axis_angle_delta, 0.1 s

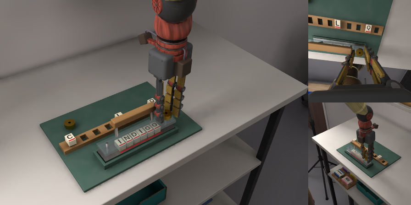R 562 -12 74, 0 0 -100, 27 -96 0, 33. Camera 69 340 597, 65 -42 -64, -52 -86 3

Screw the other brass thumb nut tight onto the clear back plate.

position: 0.0 0.1 1.8; rotation: -0.13 -0.92 0.38 0.1
